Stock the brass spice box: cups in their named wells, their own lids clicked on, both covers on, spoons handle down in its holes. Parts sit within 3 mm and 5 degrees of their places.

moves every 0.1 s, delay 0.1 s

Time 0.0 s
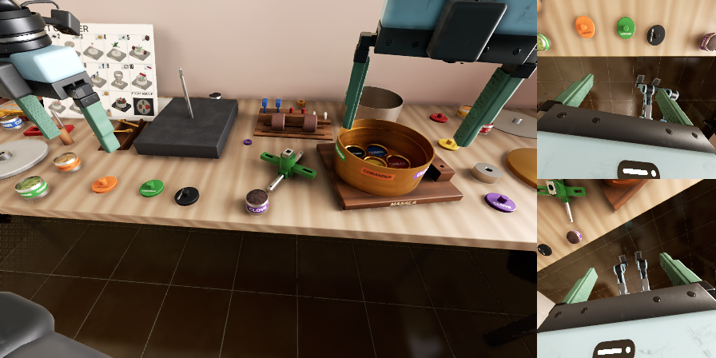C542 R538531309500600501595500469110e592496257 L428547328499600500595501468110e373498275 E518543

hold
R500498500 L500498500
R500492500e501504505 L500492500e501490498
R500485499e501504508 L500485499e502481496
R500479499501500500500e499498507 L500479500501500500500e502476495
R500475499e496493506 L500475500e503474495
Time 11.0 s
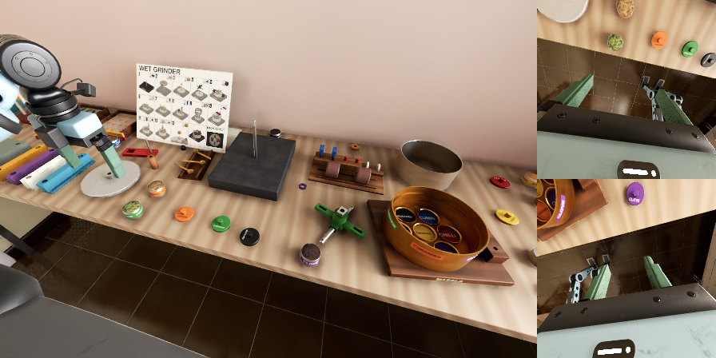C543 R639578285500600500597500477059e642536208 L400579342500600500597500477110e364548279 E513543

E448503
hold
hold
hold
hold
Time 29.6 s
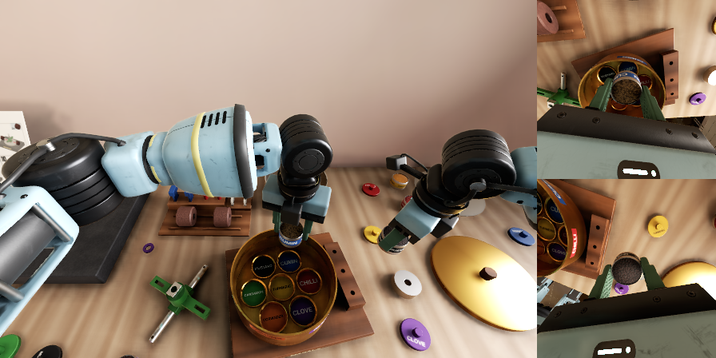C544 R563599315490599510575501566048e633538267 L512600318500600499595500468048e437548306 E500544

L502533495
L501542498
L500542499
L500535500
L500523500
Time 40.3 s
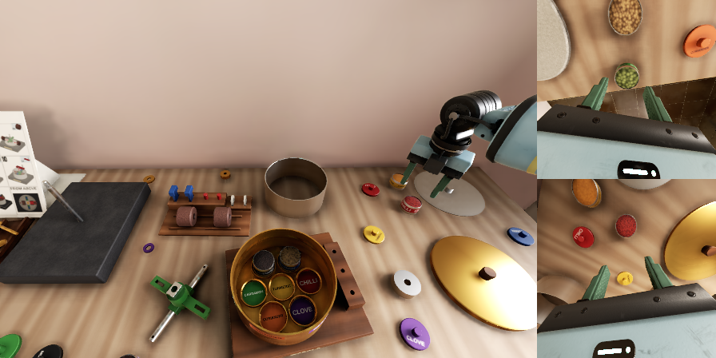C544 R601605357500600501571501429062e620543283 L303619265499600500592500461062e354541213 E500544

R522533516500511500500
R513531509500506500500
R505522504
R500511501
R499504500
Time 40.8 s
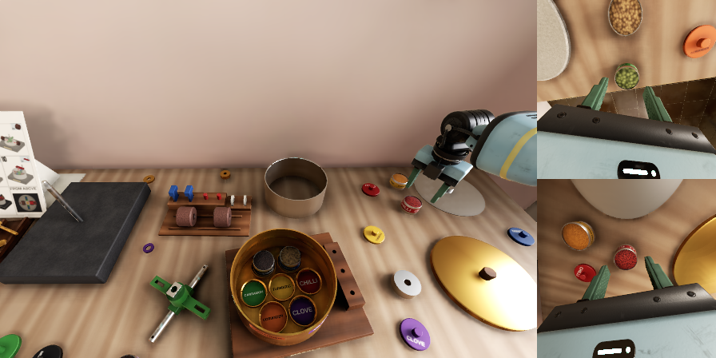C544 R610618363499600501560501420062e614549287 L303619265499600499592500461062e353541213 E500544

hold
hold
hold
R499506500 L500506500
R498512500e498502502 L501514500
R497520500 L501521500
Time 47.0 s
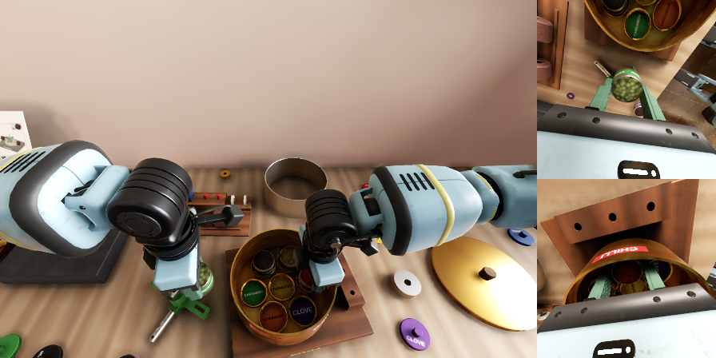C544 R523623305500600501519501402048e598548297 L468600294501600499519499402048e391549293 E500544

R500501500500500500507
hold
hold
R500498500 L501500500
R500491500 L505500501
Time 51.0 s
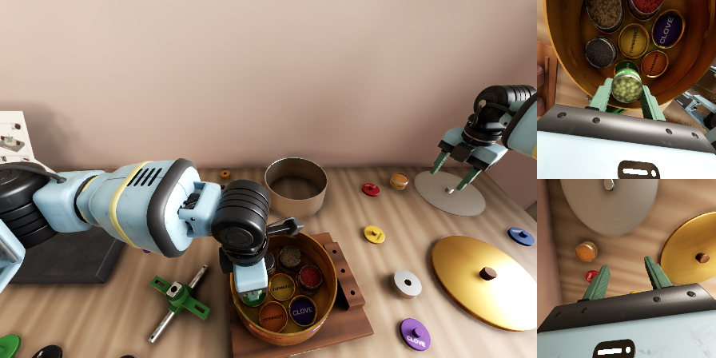C544 R620603362499600501549501413061e617541285 L491615298501600499519499402048e414557302 E500544

L500519500
L500512500
L500505500500501500500
L500502500500501500510
L500501500500500501507
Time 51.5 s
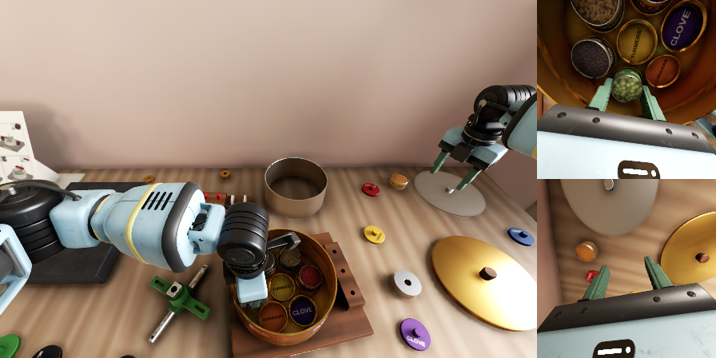C544 R620603362499600501549501413061e617541285 L491624298501600499518499402048e415562301 E500544

hold
hold
L500498500
L500490500
L500479500
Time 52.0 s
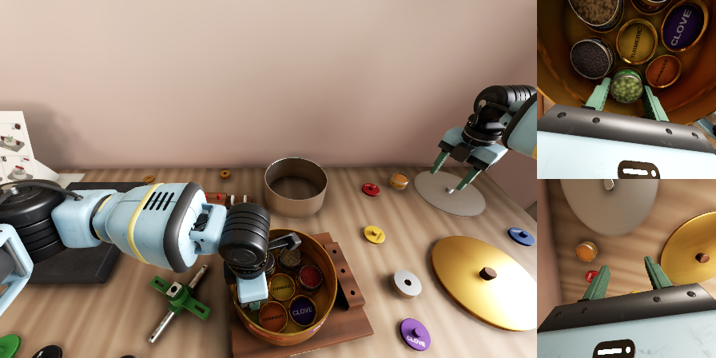C544 R620603362499600501549501413061e617541285 L491624298500600499518499402055e415562301 E500544

L500466500e498479504
L497459500e496475504
L485465499500499500500e484479499
L470478498499498500507
L456488498500496500500
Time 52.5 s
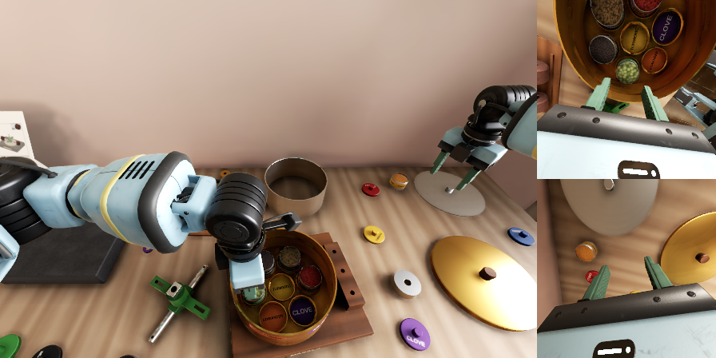C544 R620603362499600501549501413061e617541285 L487607298500600499519499402057e408552301 E500544

L448495497500494500500
L445499496500492500500
L446500495500491500500
L446500495500491500500
L445500494499490500500e453492455
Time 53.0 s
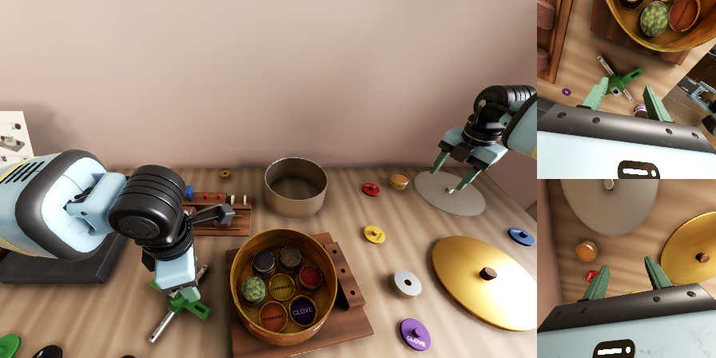C544 R620603362499600501549501413061e617541285 L459605296501600500532499405062e380550284 E500544

L445500493499490501500e458491452
L446500493500490501500e463492449
L446500493500490500500
L446500492500490500500
L446499492500490501500
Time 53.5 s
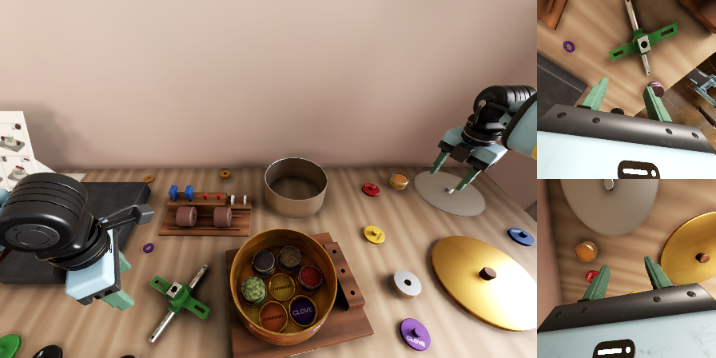C544 R620603362499600501549501413061e617541285 L429604293501600499549499413062e359546254 E500544

L446500491500490501500
L446501490500490500500
L446500489500490500500
L447500489500490501500
L447500489500490501500
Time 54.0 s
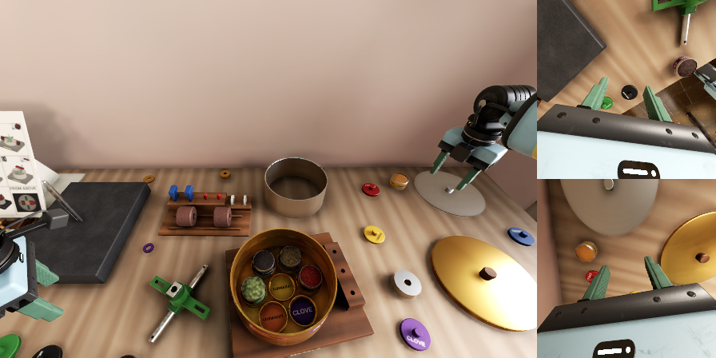C544 R620603362499600501549501413061e617541285 L403604288501600500563499423062e353542230 E500544

L447500488500490500500e502495458
L446500487500490500500e504497463
L447500487500490501500e505497470
L447499486500490501500e505497473
L448500485500490500500
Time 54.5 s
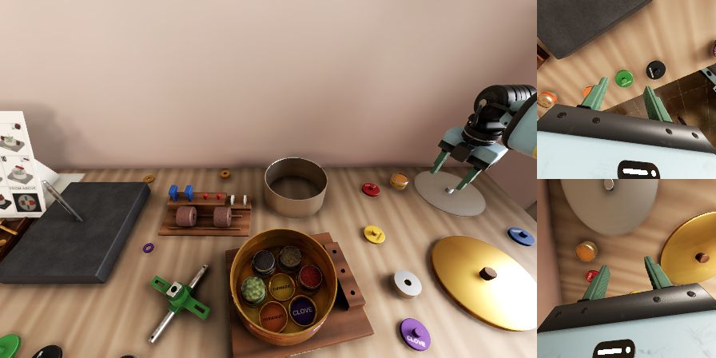C543 R620602362499600501549501413061e617541285 L373604282500600500577500436062e354538208 E500544

L447499486500490500500
L447501484499490501500
L448500485500490501500
L448500484500491500500e502500494
L448499484500492500500e501503497
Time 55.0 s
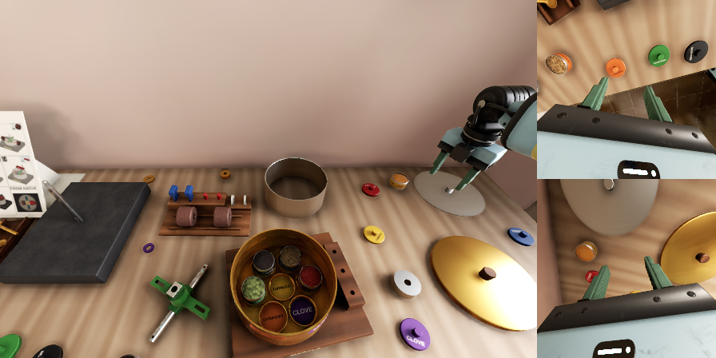C544 R620603362499600501549501413061e617542285 L342604273500600499588500453062e356537199 E500544

L449499484500494501500e500503500
L453500484500496501500
L465501488
L478500492
L490500497
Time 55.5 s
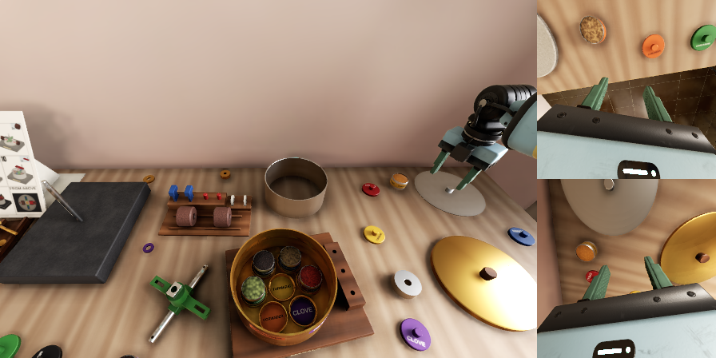C544 R620603362499600501549501413061e617541285 L319604266500600499592500460062e356537200 E500544

hold
hold
L500500500
B501500500
B509503500
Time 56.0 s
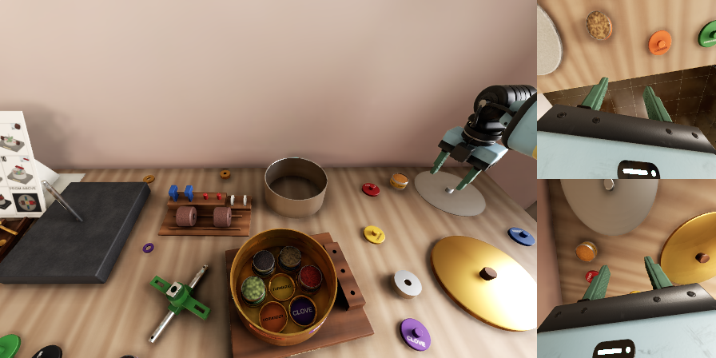C544 R620603362499600501549501413061e617541285 L316604265499600499592500460062e356537201 E500544

B522509500
B536515500
B545519500
B546519500
B539516499
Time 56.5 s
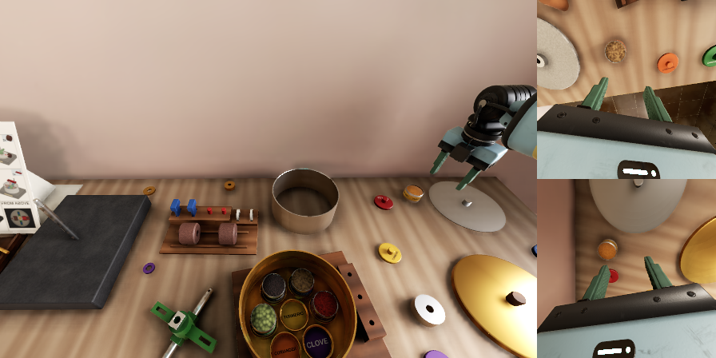C544 R620603362500600500549501413061e617541284 L316604265499600499592500460062e356537200 E500544

B525511499
B509504500
hold
hold
hold
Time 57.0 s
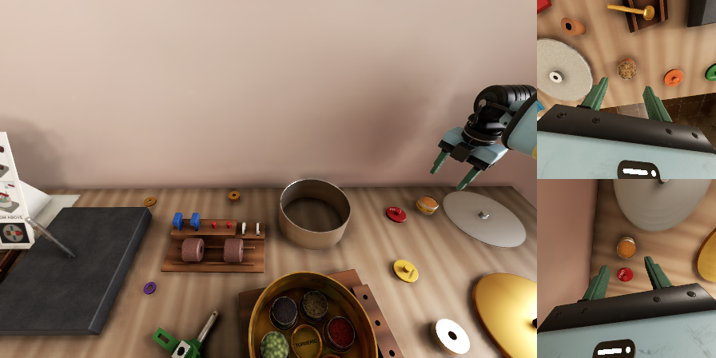C543 R620603362500600501549501413061e617541286 L316604265499600499592500460062e356537201 E500544

hold
hold
hold
hold
hold
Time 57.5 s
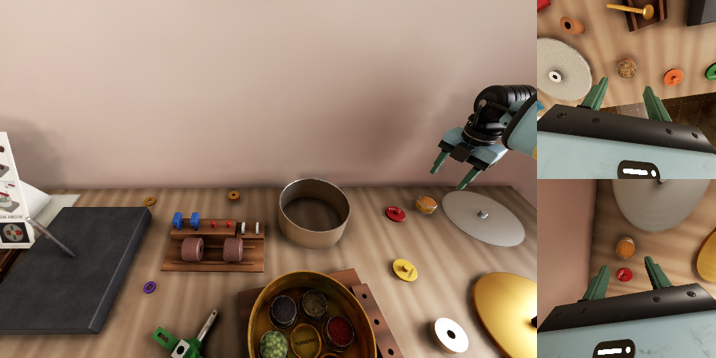C543 R620603362499600501549501413061e617541285 L316604265499600499592500460062e356537201 E500544

hold
R499508501 L500508500
R499517501 L500517498
R499528501 L499528498
R499532501 L499533499500499500500
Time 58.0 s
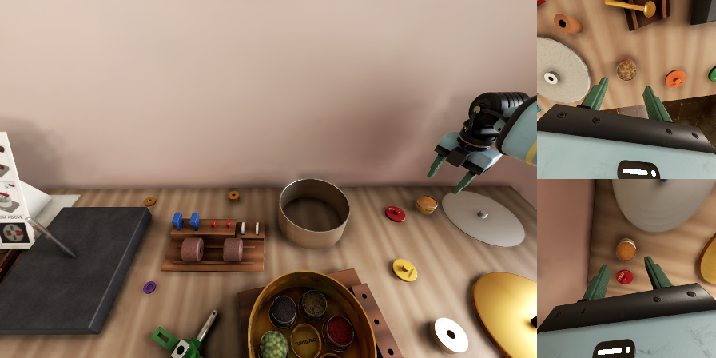C544 R620608363499600501549501413061e616543285 L316609264499600499592500460062e356538201 E500544

R499528501 L499528499
R500518501 L500518499
R500509500 L500509499
hold
hold
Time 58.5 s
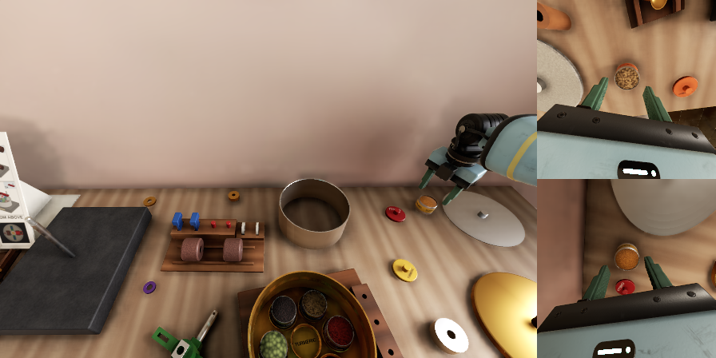C544 R619619363499600501549501413061e614549287 L316620264500600499592500461062e355539204 E500544

hold
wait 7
R500506500 L500506500
R499513500 L500513500
R499520499 L500519500
R499522499 L500522501
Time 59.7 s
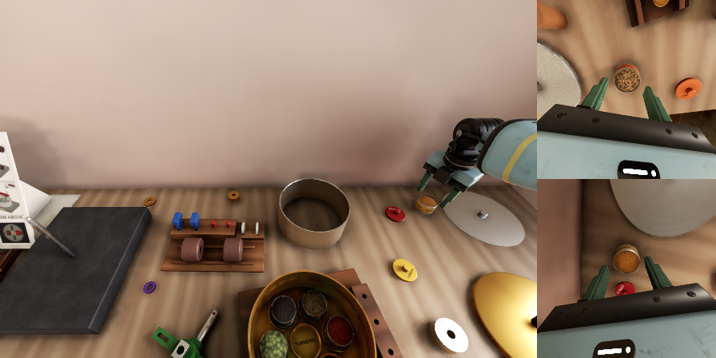C544 R619624363499600501549501413061e613552287 L316625264500600499592500461062e355539205 E500544

R500519500 L500518500
R499512501501500500478 L500512500501501500477
R500505500 L500506500501500500500
hold
hold
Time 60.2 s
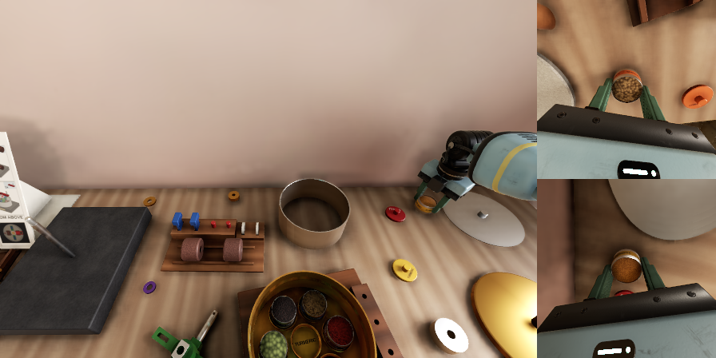C544 R619629363499600501549502413048e612555288 L316630264500600500592500461048e354540208 E500544

R500499500 L500499500e500504498
R500491500 L501490500
R499481500500499500500 L502478501
R495467499500496500500 L506464501
R490457498500494500500 L512454503
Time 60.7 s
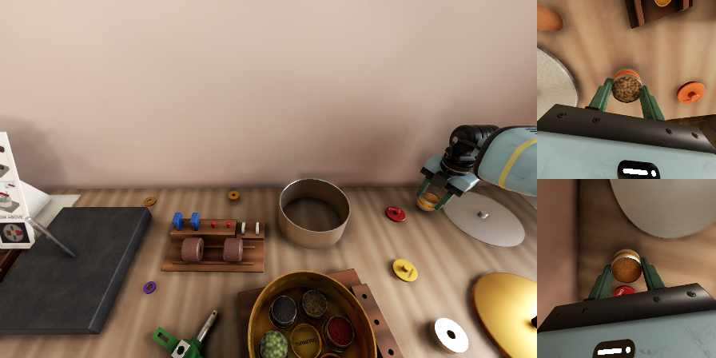C544 R618621363500600501552501414048e615550286 L317621264500600500592500461048e355539203 E500544

R482454496500491500500 L522453507
R473459494499488500500 L531459511
R464467492499487500500 L540469514499499500500e503499491
R458475491500487500500 L546478516
R453483490500486501500e500488500 L550487518
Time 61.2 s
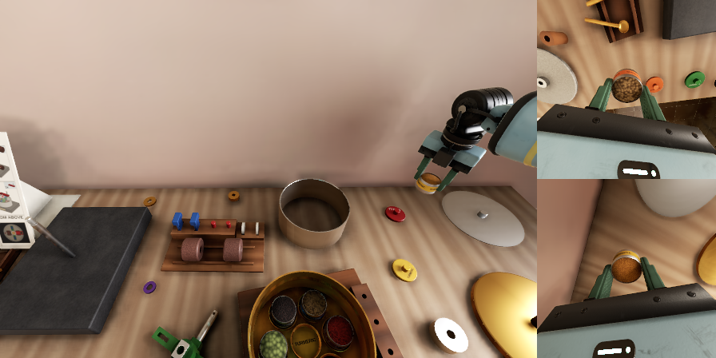C544 R605602360500600501567501425048e619541283 L333603269499600500592501462048e357537198 E500544

R451490489499486501500 L552494518
R449496489499487500500 L553498518500499499500
R449499489500487500500 L553500518
R449500489500487500500 L553500518e495505520
R449500489500487501500e485498511 L553500518e495507524
